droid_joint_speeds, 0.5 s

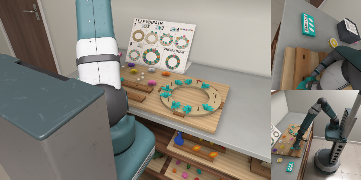R joints -40 36 110 10 -15, 454 339 78, -6 -25 -97, 59 77 -24, 3, tips 15 34 125, 16 59 126, 6 44 66. Torso joints 642. Base. Camera -195 -259 595, 69 46 -56, 54 -84 -3

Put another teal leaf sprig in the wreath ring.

[0.40, -0.22, 0.25, -0.03, 0.25, 1.00, 0.000, 0.000, 0.000, 0.000, 0.000, 0.000, 0.000, 0.000, 0.000, 0.000, 0.000, 0.000, 0.000]
